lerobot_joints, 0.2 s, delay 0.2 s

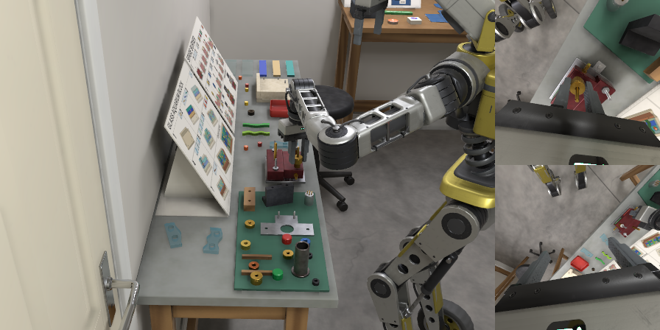R joints 132 7 -91 84 -49 98 -101, 339 36 363, 0 0 -100, 0 100 0, 110. L joints 57 70 -61 117 80 -93 14, 373 311 67, -1 0 -100, 51 86 0, 26. Torso joints 417. Camera -366 1484 889, 53 -67 -52, -78 -62 1
{"right_j1.pos": 132.1, "right_j2.pos": 7.2, "right_j3.pos": -91.4, "right_j4.pos": 84.1, "right_j5.pos": -48.6, "right_j6.pos": 97.6, "right_j7.pos": -100.8, "right_grip.pos": 100, "left_j1.pos": 57.0, "left_j2.pos": 70.2, "left_j3.pos": -60.8, "left_j4.pos": 117.4, "left_j5.pos": 79.7, "left_j6.pos": -93.3, "left_j7.pos": 13.7, "left_grip.pos": 24, "t1.pos": 416.6}

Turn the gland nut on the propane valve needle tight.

{"right_j1.pos": 132.1, "right_j2.pos": 7.2, "right_j3.pos": -91.5, "right_j4.pos": 84.1, "right_j5.pos": -48.7, "right_j6.pos": 97.6, "right_j7.pos": -100.8, "right_grip.pos": 100, "left_j1.pos": 59.7, "left_j2.pos": 70.8, "left_j3.pos": -64.0, "left_j4.pos": 117.2, "left_j5.pos": 80.4, "left_j6.pos": -91.7, "left_j7.pos": -36.7, "left_grip.pos": 0, "t1.pos": 416.9}
